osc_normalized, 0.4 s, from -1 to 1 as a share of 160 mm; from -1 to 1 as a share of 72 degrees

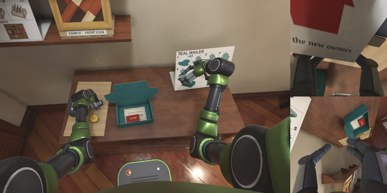R 574 -279 302, 19 60 -78, -88 45 13, 40, tips 0 -29 146, 12 28 147, -12 28 147. L 605 284 27, 1 -15 -99, 100 9 0, 42, tips 0 28 146, 12 -36 146, -12 -27 147. Base. Camera 99 -8 956, 49 -6 -87, -11 -99 0

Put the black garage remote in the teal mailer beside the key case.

[0.000, 0.000, 0.000, 0.000, 0.000, 0.000, 0.37, 0.000, 0.000, 0.000, 0.000, 0.000, 0.000, 0.000, 0.000, 0.000, -0.002, -0.002, 0.017, 0.000, 0.000, 0.000, 0.64, 0.000, -0.120, -0.050, 0.000, 0.118, -0.022, 0.000, 0.100, -0.036, 0.000, 0.000, 0.000]
